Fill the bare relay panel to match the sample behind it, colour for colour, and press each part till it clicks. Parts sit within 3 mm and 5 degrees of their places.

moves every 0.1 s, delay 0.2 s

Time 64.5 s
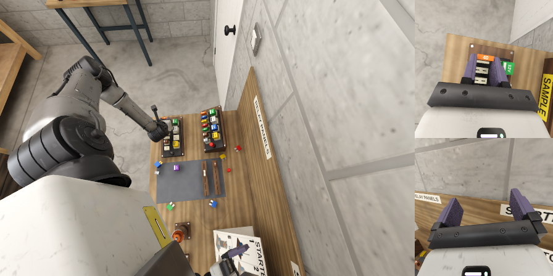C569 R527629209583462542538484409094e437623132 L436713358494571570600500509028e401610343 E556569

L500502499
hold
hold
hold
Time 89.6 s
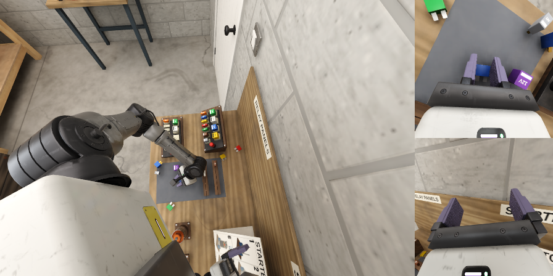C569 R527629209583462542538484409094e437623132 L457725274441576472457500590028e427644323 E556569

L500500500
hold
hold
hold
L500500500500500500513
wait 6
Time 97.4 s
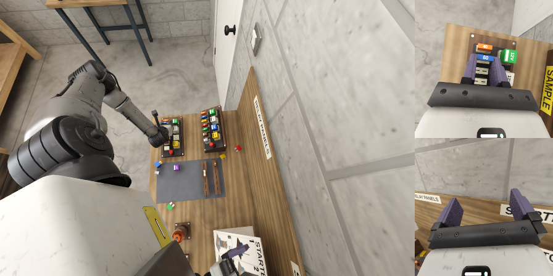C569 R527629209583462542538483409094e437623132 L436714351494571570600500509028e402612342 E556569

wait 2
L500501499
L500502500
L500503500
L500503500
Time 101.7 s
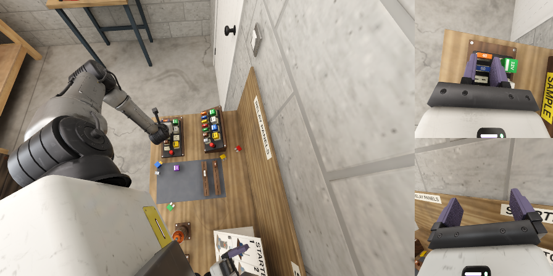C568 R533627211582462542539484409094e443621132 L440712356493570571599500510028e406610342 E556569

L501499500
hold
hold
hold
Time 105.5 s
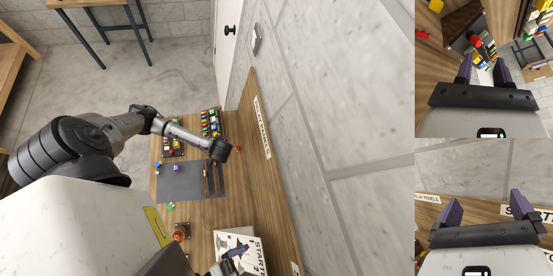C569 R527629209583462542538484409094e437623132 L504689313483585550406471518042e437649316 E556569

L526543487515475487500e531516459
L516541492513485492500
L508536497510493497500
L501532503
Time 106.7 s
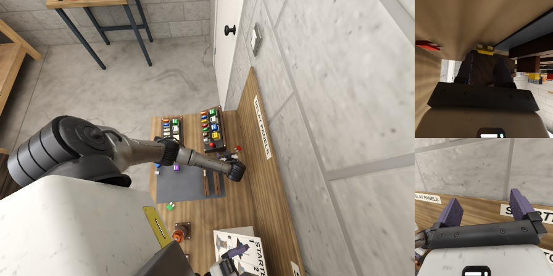C569 R527629209583462542538484409094e437623132 L517722311476574562405495470042e453657296 E556569

L500504500
L499508501500501500500
L499508501
L500506500
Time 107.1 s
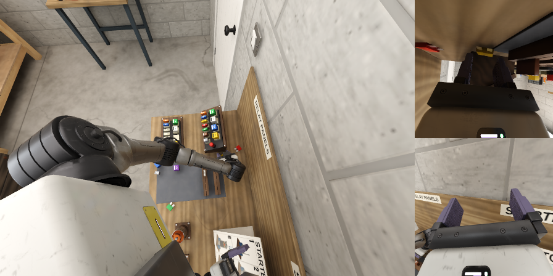C569 R527629209583462542538483409094e437623132 L516724311477575563405495470042e453657296 E556569

L500504499
hold
L500500500
L500500501500500500472
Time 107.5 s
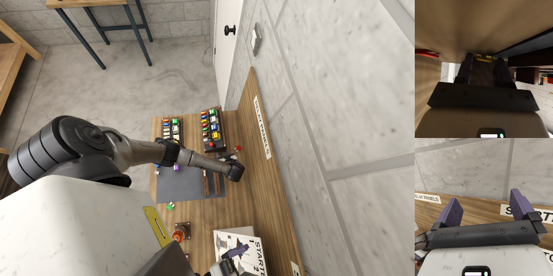C569 R527629209583462542538484409094e437623132 L516726311477574563404495471042e454657295 E556569

hold
L500500500
hold
hold
hold
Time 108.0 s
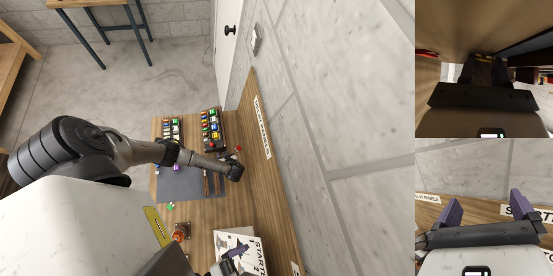C569 R527629209583462542538484409094e437623132 L516726311477574563405495471029e454657295 E556569

hold
hold
L503494492
L505486484e502500499
L505478486
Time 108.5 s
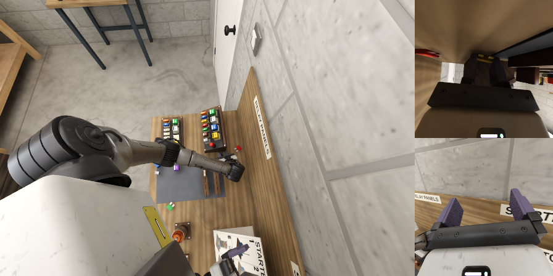C569 R527629209583462542538484409094e437623132 L516725311477574563405495471028e454657295 E556569

L499474493500498500500
L480474489501491499500
L460478480501484499500
L450485475501480499500
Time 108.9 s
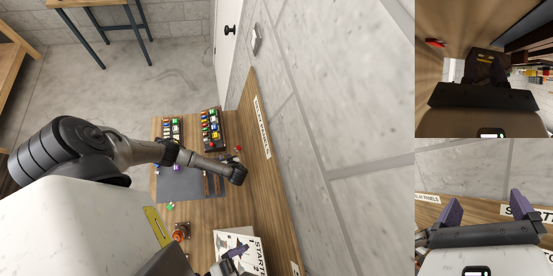C569 R527629209583462542538483409094e437623132 L518717306477575562405495470028e453657296 E556569

L449491473500479499500e458511462
L448495472501477499500e454511433
L443498470501476500500e455505422
L441500470501476501500e460497430
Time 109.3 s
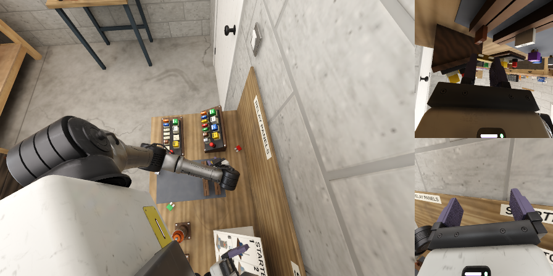C569 R527629209583462542538484409094e437623132 L499710296463575555416498446028e437660287 E556569

L443502471501476501500e465491433
L444504471502476500500e472484427
L444506469502476500500e479478423
L447510471503478501500e483477439
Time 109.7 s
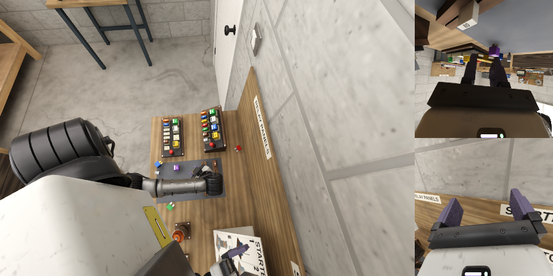C569 R527629209583462542538484409094e437623132 L473709283445575537443499418028e417658249 E556569

L452514474503481501500
L466520483502487500500
L482525490501492500500
L494526496
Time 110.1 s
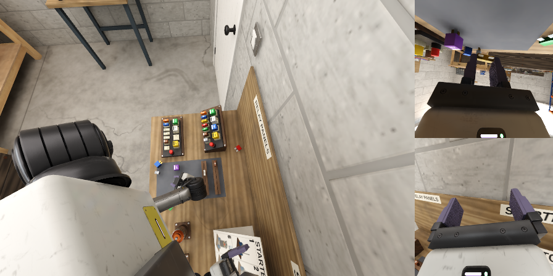C569 R527629209583462542538484409094e437623132 L451714271436574521470502405028e411650230 E556569

L499522499
L499515500
L500507500
hold
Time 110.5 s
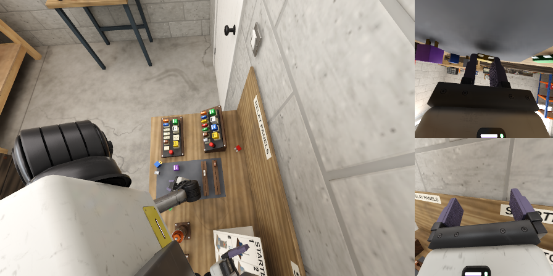C569 R527629209583462542538484409094e437623132 L448724269435574519475502403028e413651231 E556569

hold
L500500500500500500500
hold
hold
hold
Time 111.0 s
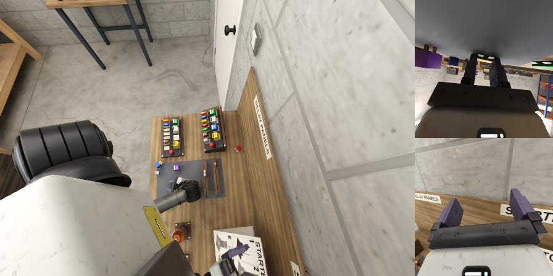C569 R527629209583462542538484409094e437623132 L448725269435573519475503403028e413651231 E556569

L501500500500500500519
L501501500
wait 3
L500501498499500500500
hold
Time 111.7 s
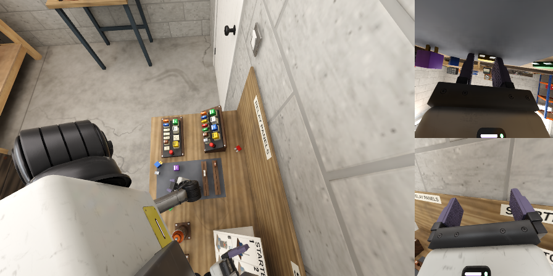C568 R533627211582462542539484409094e443621132 L453723271435573519476503403046e419649231 E556569

hold
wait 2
L500493498499500496500
L500484498497500491500
L500482499496500485500
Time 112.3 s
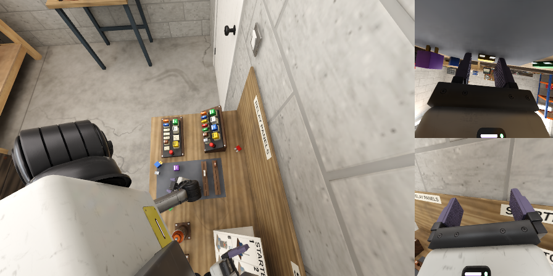C568 R533627210582462542539484409094e443621132 L453723270435574518476502403047e418649230 E556569

L500485500495500481495
L501487500495500478500e469484494
L501490500494500476500e468483497
L500492500494500475500e467481499
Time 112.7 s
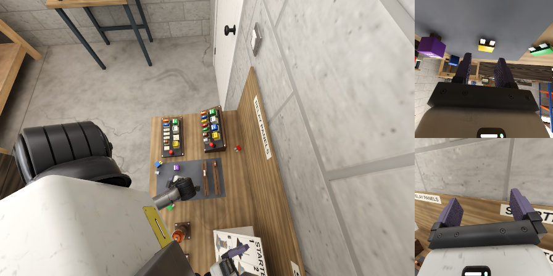C569 R527629209583462542538484409094e437623132 L449718269455588513475502403047e402645226 E556569

L500493499494500475500e467481502
L501495499494500475500e467481506
L501497500494499475500e468482510
L501498500494500475500
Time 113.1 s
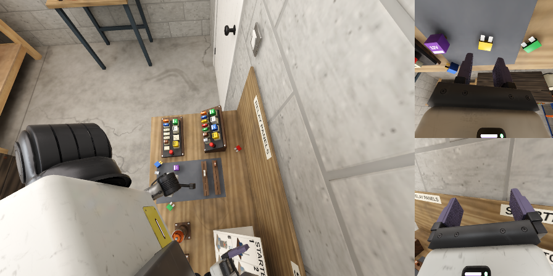C569 R527629209583462542538483409094e437623132 L449714269490599505476502403042e388637227 E556569

L501499500493500475500
L501500499493500475500
L501501500494500475500
L500502499494500475500
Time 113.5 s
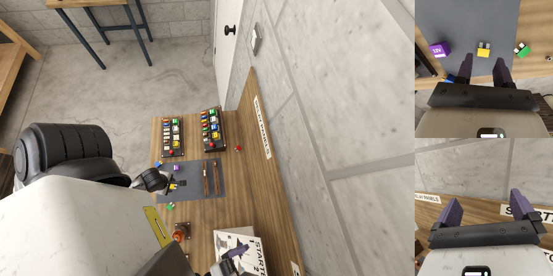C569 R527629209583462542538483409094e437623132 L450713269526596495477502403042e374629235 E556569

L501503499493500476500
L500504500494500480500e479491564
L501505501496500484500e488494568
L503504499496500486500e497497583
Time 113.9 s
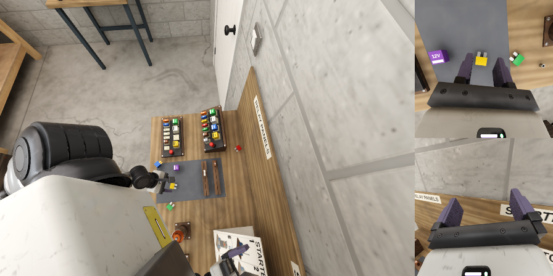C569 R527629209583462542538483409094e437623132 L450714268558580487478501402042e363624257 E556569

L506504496497500488500e511501595
L502505499498500491500e524502595
L495505503499499494500e528500577
L494504504499499495500e523501549
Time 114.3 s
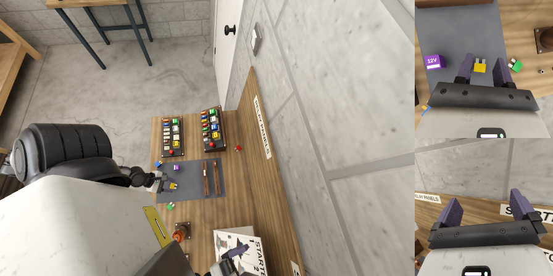C569 R527629209583462542538484409094e437623132 L452716267573567484478501402042e367624293 E556569

L497505501498500495500e518504527
L501508499498501494500e516508514
L501509499498501495500
L501507499499500497500
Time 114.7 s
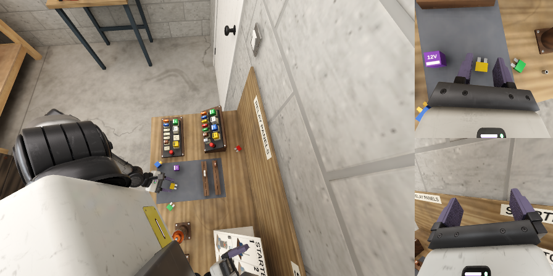C568 R533627210582462542539484409094e443621132 L455716269578561484480500402042e380624307 E556569

L501504499
hold
hold
L501504500
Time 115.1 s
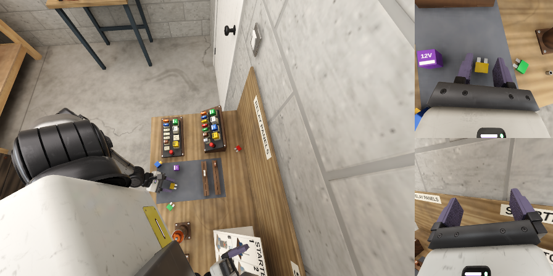C568 R533627210582462542539483409094e443621132 L455719269580557484480500402042e382626308 E556569

L502508499
L502509499
L501507500
L500504500
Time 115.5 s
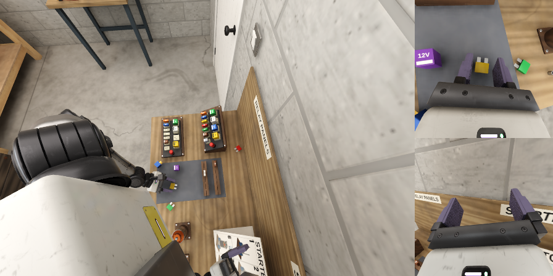C568 R533627210582462542539483409094e443621132 L456721269580557484480500402042e384628307 E556569

hold
hold
L500500500500500500480
hold
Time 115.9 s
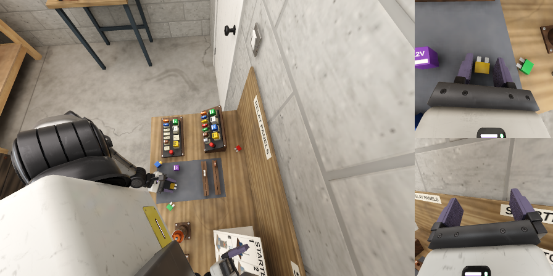C569 R527629209583462542538484409094e437623132 L451725268580557483479500402042e380631307 E556569

hold
hold
hold
hold
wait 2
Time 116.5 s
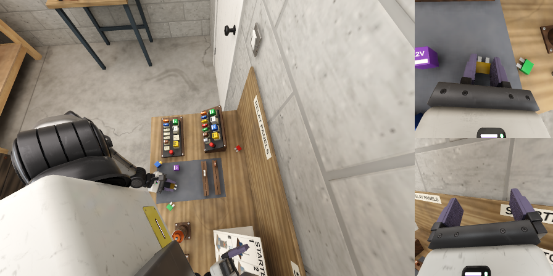C569 R527629209583462542538484409094e437623132 L451725268580557483479500402028e380631307 E556569

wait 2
L500489500498500501500
L499479500496500504500
L498477502490501510500
L497481502484501515500
L499484504484502515500
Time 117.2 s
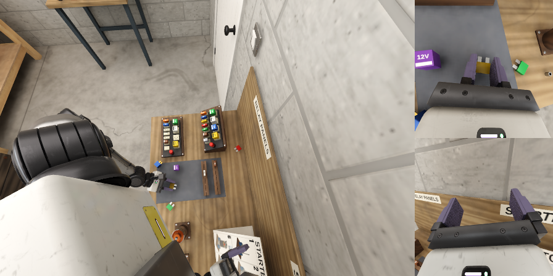C569 R527629209583462542538484409094e437623132 L451719268577560480479495402028e376625310 E556569

L499487504488503512500e481489486
L498489505491503511500e476493473
L495489505492503511500e482493479
L494486518496507512500e494488503
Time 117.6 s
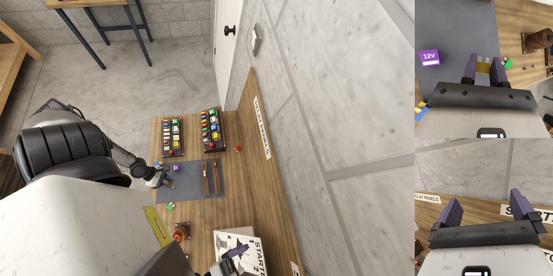C568 R533627211582462542539484409094e443621132 L455711271564569465480470407028e374618306 E556569

L493480531500514513500
L492480542509520510500
L492484547519524505500
L492489546526525501500
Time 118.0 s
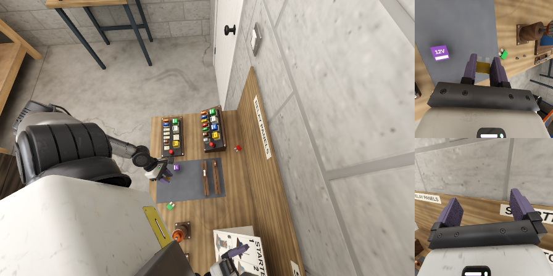C569 R527629209583462542538483409094e437623132 L447706280544578454472464411028e369612315 E556569

L493493543530524499500
L495496540530523499500
L495498538530522501500
L495499536530520503500
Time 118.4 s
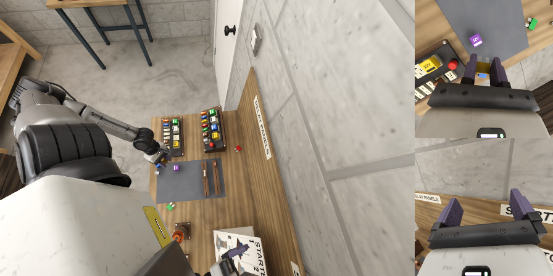C568 R533627210582462543539484409094e443621132 L449699299529592475442497419028e374602321 E556569

L494500534529519506500
L494501534527518509500
L495501536527518512500e505510499
L494503537526517514500e508512502
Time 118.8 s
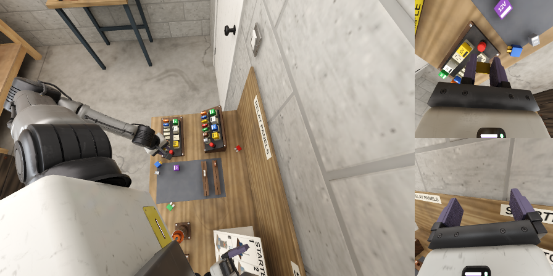C568 R533627210582462542539483409094e443621132 L446698315520598509420522444028e373603319 E556569

L494504538524516516500e510513503
L493507540521515518500e512514504
L493510541518514518500e513515504
L495517535514511514500e512517501
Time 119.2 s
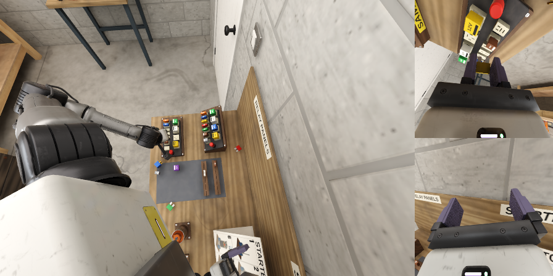C569 R527629209583462542538483409094e437623132 L439702331506591541405517475028e373611320 E556569

L496524525509508509500
L498525513504504505500
L499522504501502502500
L500514500
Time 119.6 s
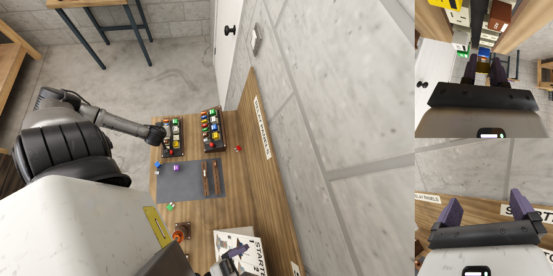C568 R533627210582462542539484409094e443621132 L441706344497583556401503490028e381614320 E556569

L500507500
L500502500
hold
hold
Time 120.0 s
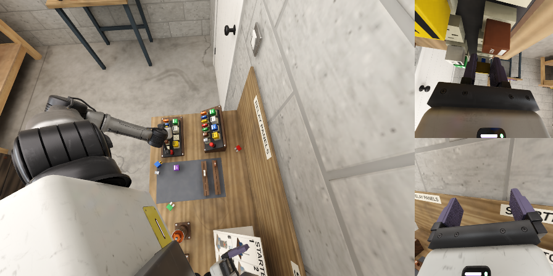C569 R527629209583462542538484409094e437623132 L437715345497582557400501493028e379622317 E556569

L500501500
L500502500500499501500
L500503500
L500504499500500500500
L500504499
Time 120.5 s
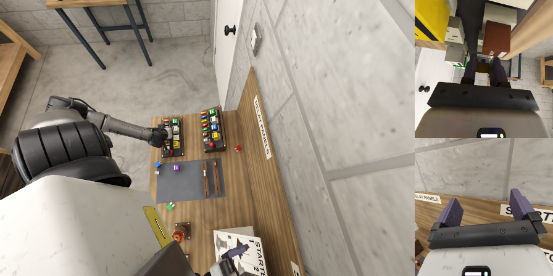C569 R527629209583462542538484409094e437623132 L437716344496582557400500492028e379623317 E556569

L500505499
hold
hold
hold
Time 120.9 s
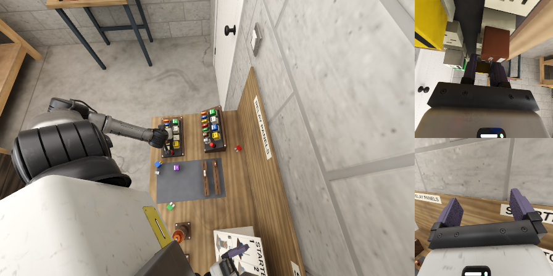C568 R533627210582462542539484409094e443621132 L441715345495582557400501491028e384621316 E556569

L501501500499500500510
L501500500499500500507
hold
L501499500
L500497504
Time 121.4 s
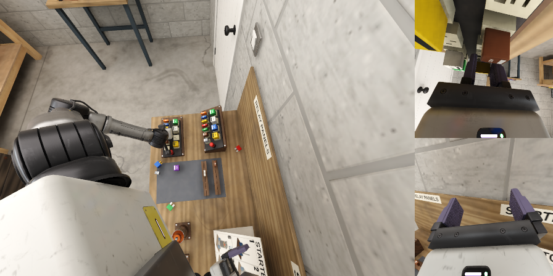C568 R533627210582462542539484409094e443621132 L441715345495582557400500491028e384621316 E556569

L499494508
L498492511
L498492512500499500500
L499493510
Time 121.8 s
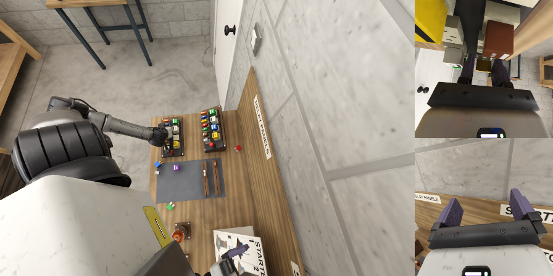C569 R527629209583462542538484409094e437623132 L437716346496582557400500492035e379622317 E556569

L500496507
L500498503
hold
hold
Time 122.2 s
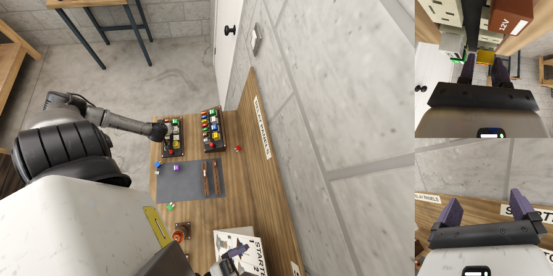C568 R533627210582462542539484409094e443621132 L440711351495582557400500490035e383617320 E556569

L499500500500500500487
hold
L500500500
hold
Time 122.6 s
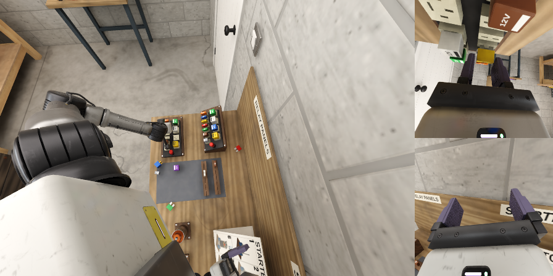C569 R527629209583462542538483409094e437623132 L436713350495582557400500491034e379619320 E556569

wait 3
L501503500
L501506500
L500508500
L500507500
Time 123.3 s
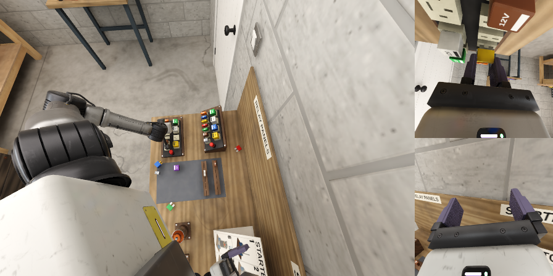C569 R527629209583462542538484409094e437623132 L436713350495582557400500491028e379619320 E556569

L500509500
L500510500
L501510500e504506499
L500510500
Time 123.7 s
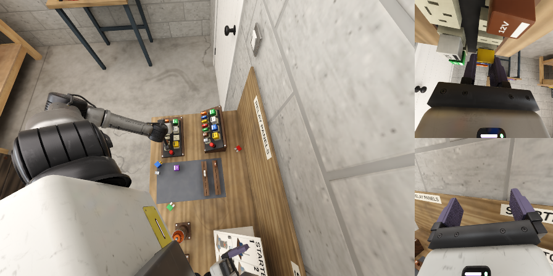C568 R533627210582462542539484409094e443621132 L440713351495582557400500490028e384619319 E556569

hold
hold
L500506500
L500503500
L500501500
